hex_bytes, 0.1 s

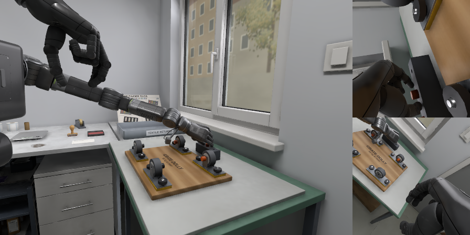R -188 -12 365, 0 100 0, 81 0 58, 37, tips 15 21 124, 24 72 125, 6 73 125, -10 40 66, -22 39 59. L 155 266 876, 53 62 58, -74 0 67, 18, tips 15 -24 124, 15 -70 125, 6 -43 74, -10 -40 66, -21 -39 60. Base. Camera 335, 0 15 99, 100 -2 0

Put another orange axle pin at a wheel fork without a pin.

8008008008008008009E1800800800800800800800800800800800800800800800800800800800800800E0880080080080080D800800800800800800800800800800800800800
